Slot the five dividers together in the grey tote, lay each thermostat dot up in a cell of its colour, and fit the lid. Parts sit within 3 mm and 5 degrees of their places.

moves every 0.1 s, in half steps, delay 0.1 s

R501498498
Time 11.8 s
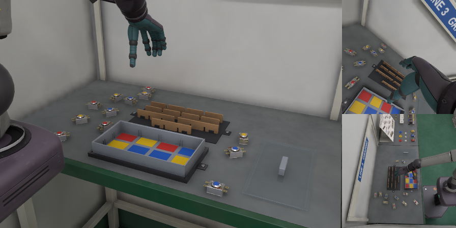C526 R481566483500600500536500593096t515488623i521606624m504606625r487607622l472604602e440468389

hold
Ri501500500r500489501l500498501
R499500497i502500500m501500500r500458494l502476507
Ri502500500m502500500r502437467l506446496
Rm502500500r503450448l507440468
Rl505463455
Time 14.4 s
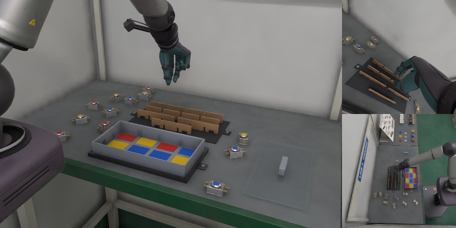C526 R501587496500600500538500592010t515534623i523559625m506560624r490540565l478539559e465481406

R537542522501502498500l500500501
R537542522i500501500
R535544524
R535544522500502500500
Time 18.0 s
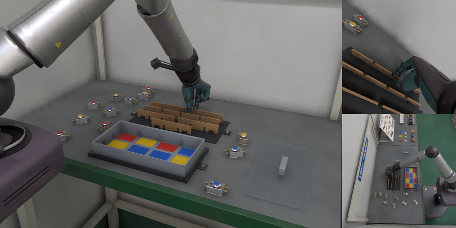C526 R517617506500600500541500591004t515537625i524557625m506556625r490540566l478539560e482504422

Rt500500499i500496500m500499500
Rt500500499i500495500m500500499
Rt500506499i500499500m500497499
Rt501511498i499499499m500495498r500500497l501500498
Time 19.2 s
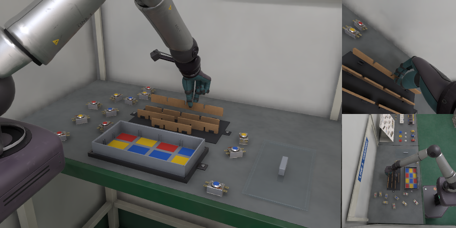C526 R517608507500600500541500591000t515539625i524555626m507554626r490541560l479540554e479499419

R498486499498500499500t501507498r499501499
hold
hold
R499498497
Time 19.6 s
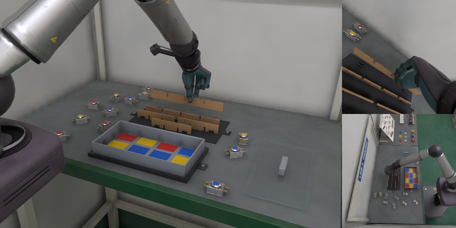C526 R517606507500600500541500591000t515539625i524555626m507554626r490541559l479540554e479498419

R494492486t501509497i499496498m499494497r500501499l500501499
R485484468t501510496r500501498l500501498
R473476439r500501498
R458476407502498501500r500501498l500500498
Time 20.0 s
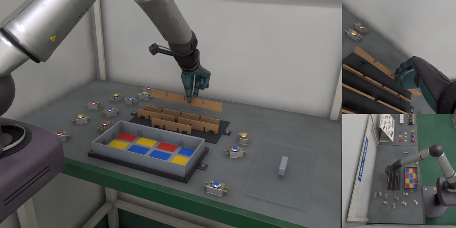C526 R516605504500600500541500591000t516540625i524555625m506554626r490542558l478541553e478497418

R448480381502496501500
R441486368
R440492366500496500500
R438498365500496500500
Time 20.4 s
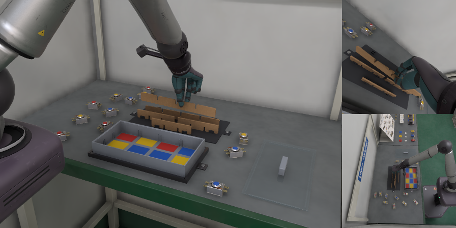C526 R508602486500600501540499592000t516540624i524555625m506554626r490543557l478541551e475488405

R438502365499496502500
R438506365499496502500
R444512378
R453518397
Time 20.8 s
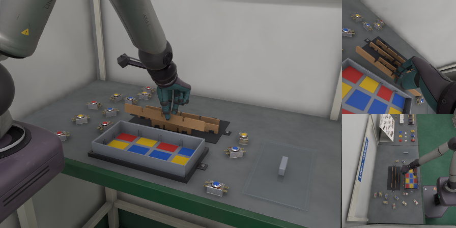C526 R499602464500600501538499593000t516540624i524555625m506554626r490543557l478541551e471483388

R466518428500498500500
R479514460t500509497r500500499
hold
hold
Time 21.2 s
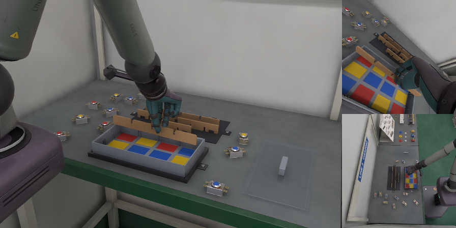C526 R493605453500600501537499593000t515540624i524555625m506554626r490543556l478541551e469482378

hold
hold
R501500498503494499500
R501500496505492497500
R501500496505492497500
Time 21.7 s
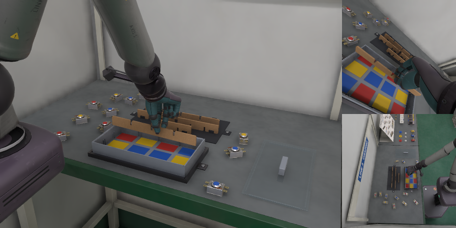C526 R493605453500600501535499594000t515540624i524555625m506554626r490543556l478541551e469482377

hold
hold
hold
hold
R498508499
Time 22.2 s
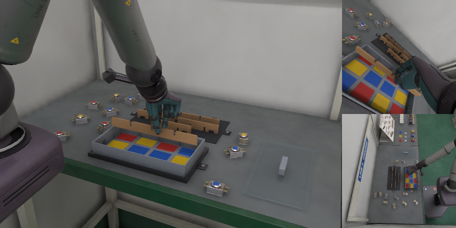C526 R493606452501600503533497594000t515540624i524555625m506554626r490543556l478541551e471484373

R498516499
R498524499
R500526500
R500522500
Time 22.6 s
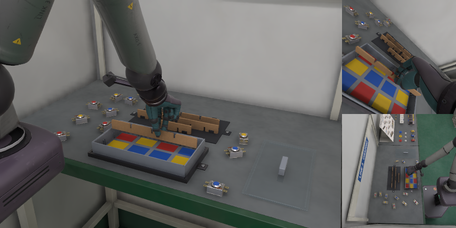C526 R493608452501600503533497594000t515540624i524555625m506554626r490543556l478541551e473485374

R500516500
R500510500
R499506502
hold
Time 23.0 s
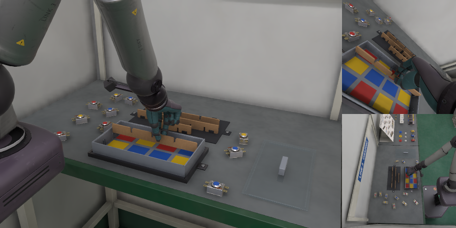C526 R493611453501600503533497594000t515540624i524555625m506554626r490543556l478541551e475487377

R499502502
R499504502t499509498m500494497
hold
R500504500
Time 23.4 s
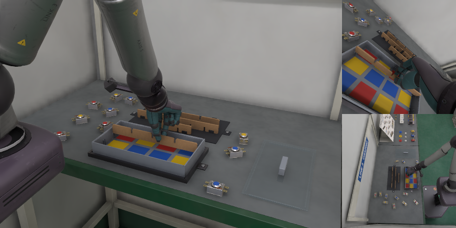C526 R493612453501600503533497594000t515539625i524555625m506553626r490543556l478541551e475487377

R501504498
R499506497
R499506497
hold
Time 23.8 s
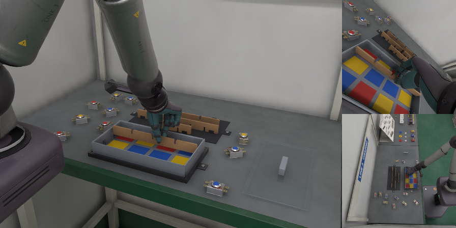C526 R494613453501600503533497594000t515539625i524555625m506553626r490543556l478541551e476488378

R498502499
hold
hold
R498512499
R499522497
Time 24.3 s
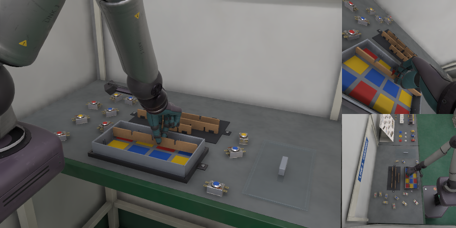C526 R494613453501600503533497594000t515539625i524555625m506553626r490543556l478541551e477488378

R499526497
R501520498t500507498i499497499m500495498
Rt500502499i500499499m500498499
R498504499t500499500i500501500m500501500
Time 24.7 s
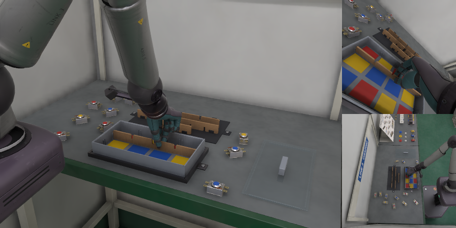C526 R494616453501600503533497594000t515539625i523555625m507553626r490543556l478541551e479490380

Rt500497500i500503500m500503500
Rt500495500i500505500m500506500
Rt500492499i500508500m500508500r500500503l500500503
Rt500495499i500503500m500505500r500499504l500499503
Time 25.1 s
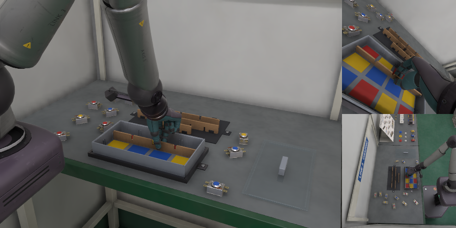C526 R494617453501600503533497594006t515536625i523558625m507557625r490543556l478541551e479490380

Rr500498507l501498506
Rt500501500r500499504
Rt500501500r500501503l500500503
Rr500500502l500500502
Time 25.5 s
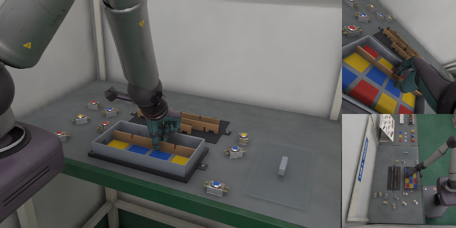C526 R494617453501600503533497594015t515532624i523561625m507562625r490541563l478539557e479490380

Rr500500502
hold
Rr500499501l501500501
Rr500499501
R498486499
R498462499
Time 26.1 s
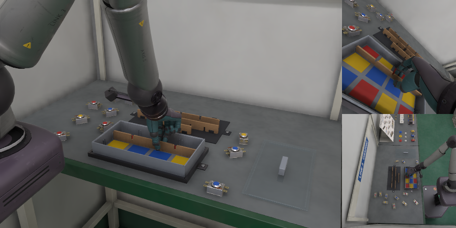C526 R494617453501600503533497594014t515532624i523561625m507562625r490541565l479539559e479490380

R505438512
R514422534498502499500
R527424561497504501500
R535438587497506501500
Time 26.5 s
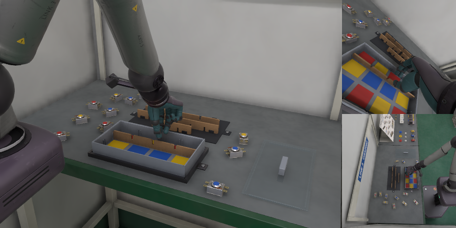C526 R496606457501600502534498594014t515532624i523561625m507562625r490540566l479539559e472485379

R543456604499506502500
R547472611500506500500
R548486614500506500500
R548498614498506499500
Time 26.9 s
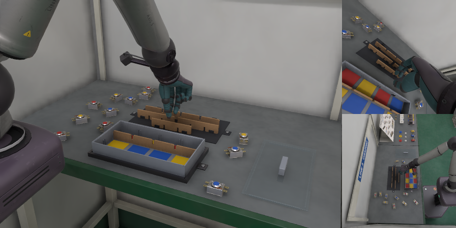C526 R502601472500600502537498593014t515532624i523561625m507562625r490540566l479539559e472484388

R548510614498506499500
R547524611498506499500
R541536597
R530546572500504500500
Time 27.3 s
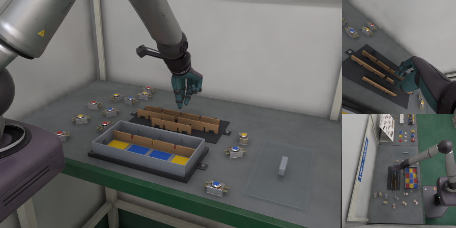C526 R510603490500600500540500592014t515532624i523561625m507562625r490540566l479539559e475488404

R518542543500504500500
R508528521
hold
hold
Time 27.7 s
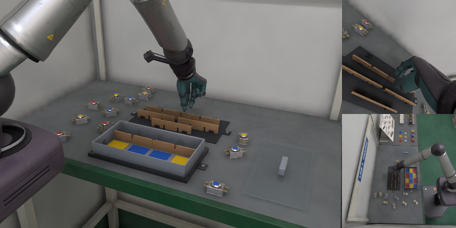C526 R513609498499600500541500591014t515532624i523561625m507562625r490540566l479539559e478495415

hold
hold
R499512497
R499524497
R499536497
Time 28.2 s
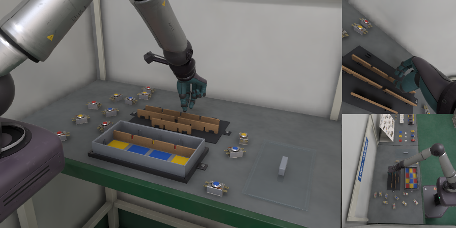C526 R513610498500600500541500591014t515532624i523561625m507562625r490540566l479539559e478495416

R499538497
R501530498
R501518498
hold
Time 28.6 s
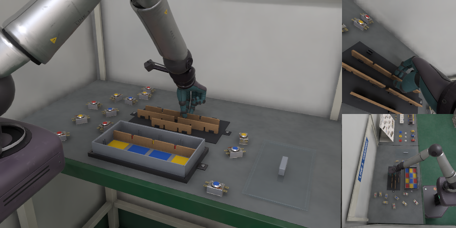C526 R514616498500600500541500591014t515532624i523561625m507562625r490540566l479539559e480499418

hold
hold
Rt500505500i500497501m500495500
hold
Rt500505500i500495500m500494500
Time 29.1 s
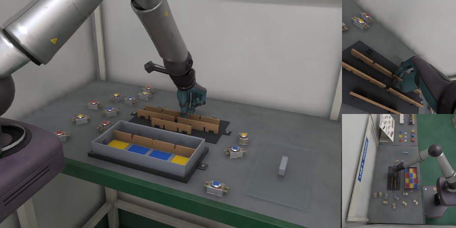C526 R514617498500600500541500591008t515536624i523559626m507558626r490540566l479539559e480499418

Rt500505500i500494500m500494500
Rt500504500i500494500m500494500
Rt500499500i500494500m500499500
Rt500505498i500498499m499498498
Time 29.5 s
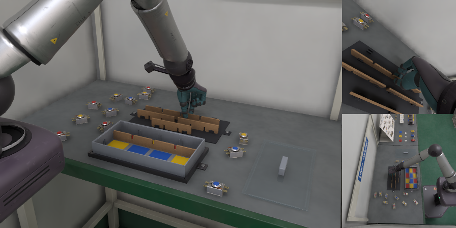C526 R514617498500600500541500591001t515538625i524554626m507554626r490540566l479539559e480499418

Rt501508497i499499498m499497498r500500497l500500497
R499494497t501510497i499498498m499495498
R499482497i499497498r500500497
R499460497t500507498r500500497l501500498
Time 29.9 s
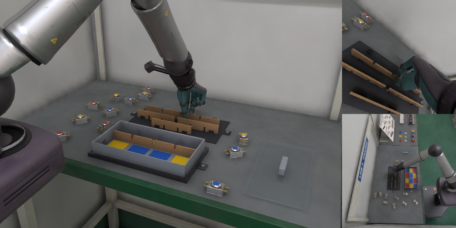C526 R514616498500600500541500591000t515539624i524554626m506554626r490540563l479539557e480499418

R498438499m500495498l501501498
R499436497
R498454499r500501498l500501498
hold
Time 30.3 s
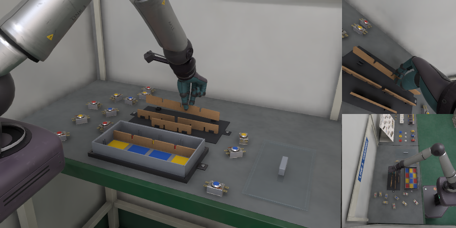C526 R514608498500600500541500591000t515538624i524554626m506553626r490540560l479540555e478495415

R498492499
hold
hold
R491488481t501510497i499495498m500495498r499501499
R483480461501498498500r499501498l500501499
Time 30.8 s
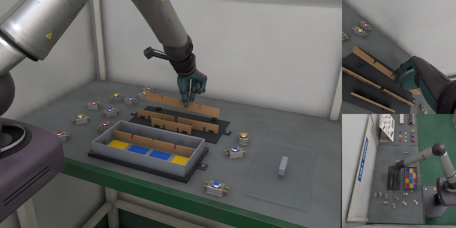C526 R513606498500600500541500591000t515538624i524554626m506553626r490541559l479541553e477494414

R470476430l500501498
R458478407501498496500m499494497r500501498
R452484393501498496500
R448490385
